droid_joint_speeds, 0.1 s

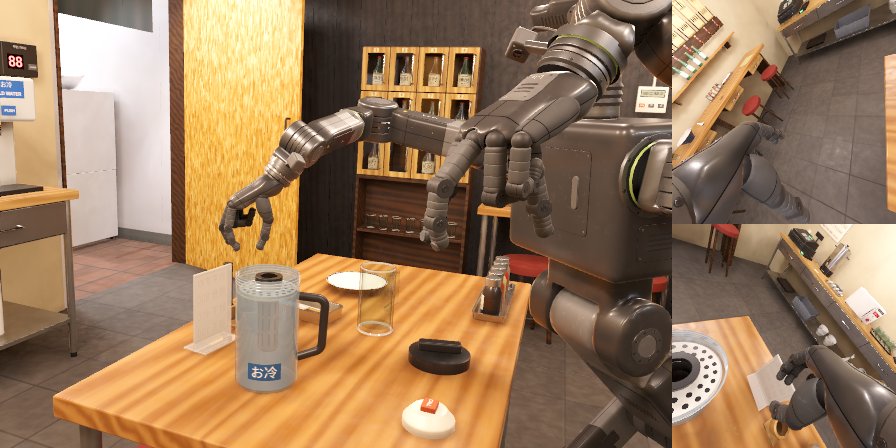R joints 112 51 -112 99 -114 61 -114, 575 -272 221, -1 1 -100, 99 -17 -1, 30, tips 16 24 124, 24 68 125, 6 69 125, -10 41 66, -21 39 59. L joints 102 74 -65 109 78 -92 38, 460 379 387, -1 0 -100, -99 -11 1, 96, tips 15 12 123, 23 -106 124, 6 -106 125, -10 -40 66, -21 -39 60. Torso joints 251. Base. Camera 740 802 483, -30 -93 -20, -95 30 4

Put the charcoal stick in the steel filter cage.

[-0.09, 0.25, -0.05, -0.27, -0.10, -0.08, -0.14, 0.68, 0.000, 0.000, 0.000, 0.000, 0.000, 0.000, 0.000, 0.000, 0.000, 0.000, 0.000, 0.000, 0.000, 0.000, 0.000, 0.00, 0.00, 0.00, 0.00, 0.00, 0.01, 0.00, 0.00, 0.000, 0.000, 0.000, 0.000, 0.000, 0.000, 0.000, 0.000, 0.000, 0.000, 0.000, 0.000, 0.000, 0.000, 0.000, 0.001, 0.000, 0.000, 0.00]
